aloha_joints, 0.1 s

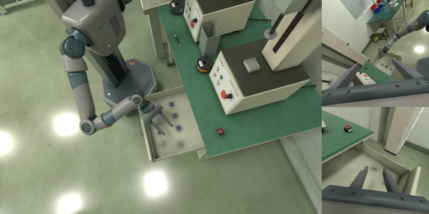R joints 35 44 -40 122 -164 89 62, 674 -313 717, 74 -16 -66, -24 -97 -4, 56. L joints 101 43 -36 106 -64 88 -22, 493 129 1243, 25 -79 -57, -91 1 -41, 128. Torso joints 511. Camera 879 -504 1721, -28 27 -92, 85 51 -11
[1.757, 0.754, -0.636, 1.852, -1.114, 1.533, -0.379, 1.00, 0.618, 0.761, -0.705, 2.135, -2.865, 1.554, 1.079, 0.44, 0.511]

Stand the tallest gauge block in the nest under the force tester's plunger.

[1.755, 0.755, -0.635, 1.854, -1.114, 1.532, -0.380, 1.00, 0.795, 0.793, -1.008, 2.057, -2.874, 1.545, 1.309, 0.44, 0.511]
